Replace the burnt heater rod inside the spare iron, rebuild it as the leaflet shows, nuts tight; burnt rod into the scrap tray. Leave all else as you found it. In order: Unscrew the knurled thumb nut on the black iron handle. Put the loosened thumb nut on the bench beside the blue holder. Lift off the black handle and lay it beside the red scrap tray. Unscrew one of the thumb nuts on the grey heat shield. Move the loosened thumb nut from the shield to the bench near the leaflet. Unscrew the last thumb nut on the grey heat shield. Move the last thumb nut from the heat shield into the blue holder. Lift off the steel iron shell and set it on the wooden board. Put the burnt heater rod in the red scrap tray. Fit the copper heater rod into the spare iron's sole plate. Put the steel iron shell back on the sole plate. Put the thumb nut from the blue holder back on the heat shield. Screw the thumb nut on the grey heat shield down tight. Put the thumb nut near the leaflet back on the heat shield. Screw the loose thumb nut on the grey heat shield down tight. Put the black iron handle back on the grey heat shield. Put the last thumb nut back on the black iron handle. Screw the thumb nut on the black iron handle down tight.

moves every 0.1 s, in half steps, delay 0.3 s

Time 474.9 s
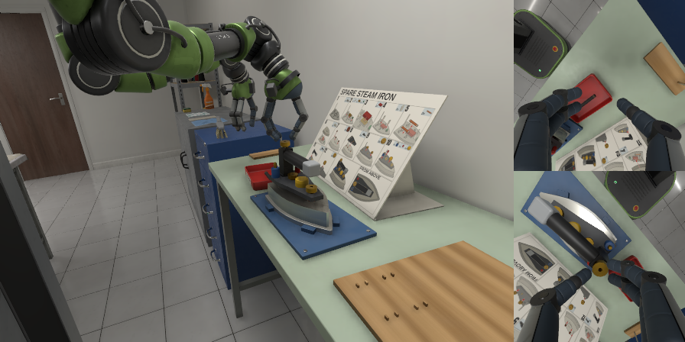C520 R514539419500600499404500529021t500481645i512518647m488519646e453485350 L488542480500600500553500585049t500534645i512467646m488467646e402494423

R501498497502428499500t500504500i500495500m500495500
R499500498500428500500t500503499i500497499m500498499
R499498498500428500500t500502500i500498500m500498500
R498498497502428499500t500504499i500497499m500497499
R501500497503430501500t500501500i500499500m500499500
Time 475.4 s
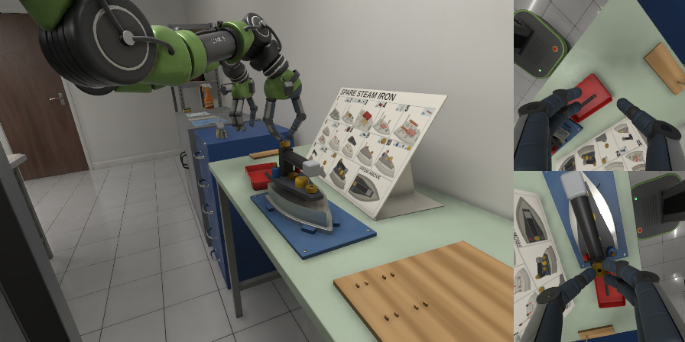C520 R514539419500600500402500478007t500487645i512512647m488512647e450488343 L488542480500600500553500585049t500534645i512467646m488467646e402494423

R501508497503450501500t500503499i500497499m500497499
R501514497502480499500t500499501i500501501m500500501
R498514497500534500500
R498508497500584500500t500498501
R496510498498622501500
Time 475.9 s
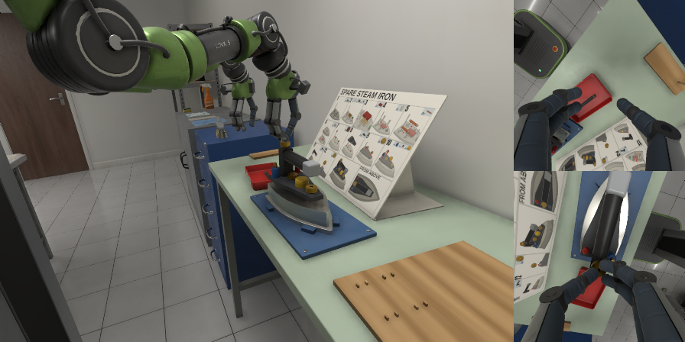C520 R514539419500600500426500433000t500491644i512508646m488509646e450490338 L488542480500600500553499585049t500534645i512467646m488467646e402494423

R498510497498638501500t500497501
R499510498499646498500i500503501m500502501
R501510497499648498500
R501508497498650497500t500496502m500502501
R501508497497644499500i500503501
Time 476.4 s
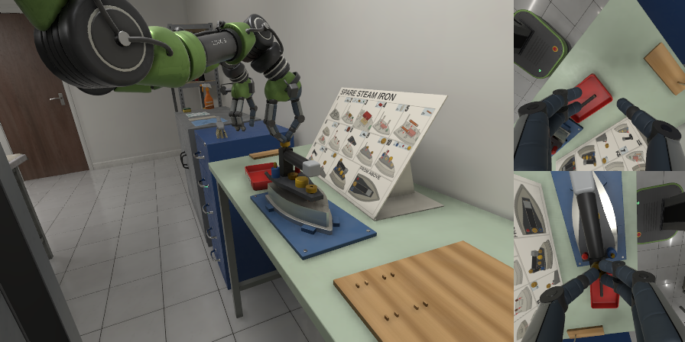C520 R514540419499600500402499481000t500491645i512508646m488508646e451488343 L487542480501600500553499585049t500534645i512467646m488467646e402494423

R502500496496606498500t500495502i500503501m500502501
R502492496497556499500i500504501m500503501
R501490495497484499500t500494503
R500492496500422500500i500501500
R497494495500380500500t500500501i500499500m500499500
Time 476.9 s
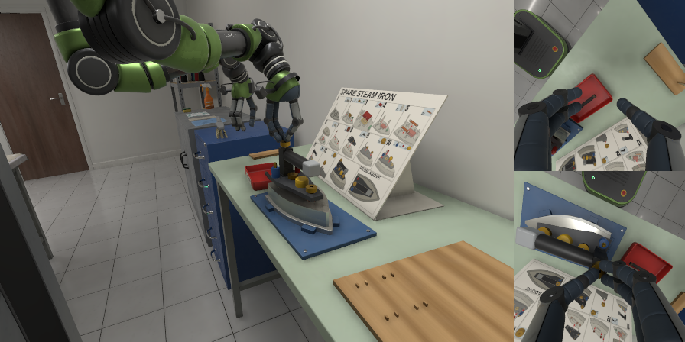C520 R514540419499600501433499575002t500491645i512509646m488509646e458480358 L488542480500600500553499585049t500534645i512467646m488467646e403494423

R497496495501362497500t500503499i500498500
R497496495501356497500
R500498496502356496500
R502498496503356498500t500501499
R503498498503360498500
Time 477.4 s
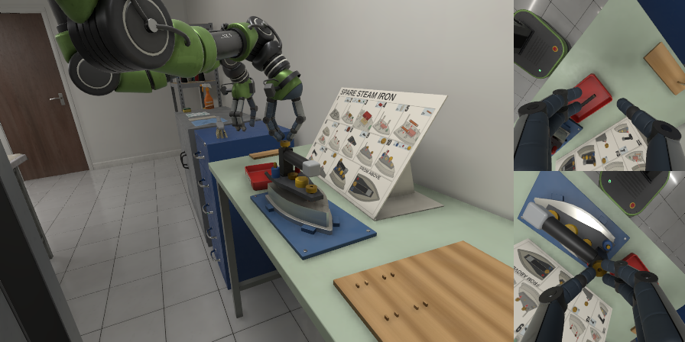C520 R514539419498600500402499522006t500488647i512510647m488510647e452486348 L487542480501600500553499585049t500534645i512467646m488467646e402494423

R503504498503396498500
R502512499503446498500
R499514498502518499500
R496510498500576500500
R496510498500618500500
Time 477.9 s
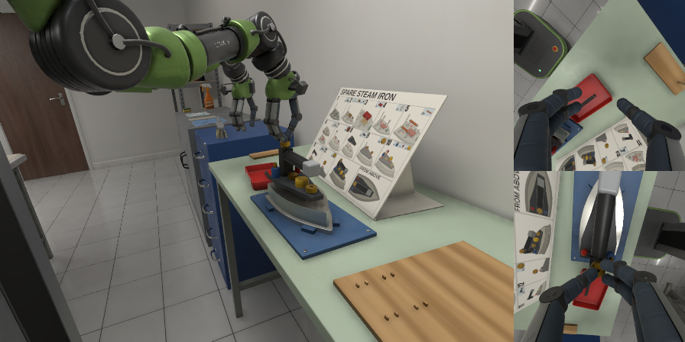C520 R514539419499600499421499439004t500489646i512510647m488510647e450490339 L488542480500600500553500585049t500534645i512467646m488467646e402494423

R497510499500638500500
R499510498500646500500
R499510498499648498500
R501510497499650498500t500499501m500499500
R501508497497646499500
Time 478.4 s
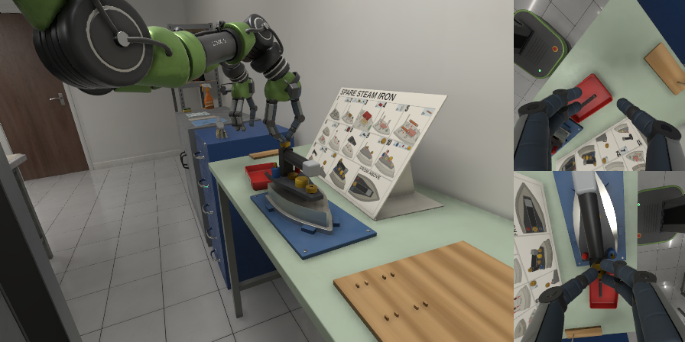C520 R514540419499600500401499489003t500490645i512510647m488510647e451487345 L487542480501600500553499585049t500534645i512467646m488467646e403494423

R502502496497612499500
R502494496497566499500
R502490496t500498502m500498500
hold
Rt500499500i500499499m500499500
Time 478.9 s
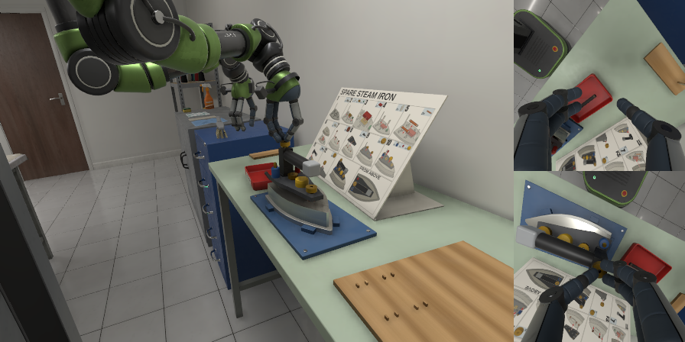C520 R514540419499600501429498571003t500490645i512510647m488510647e457481357 L487542480501600500553499585049t500534645i512467646m488467646e403494423

R497496495499502498500m500501500
Rt500501499m500501500
hold
R499498498500484500500
R500500500500440500500
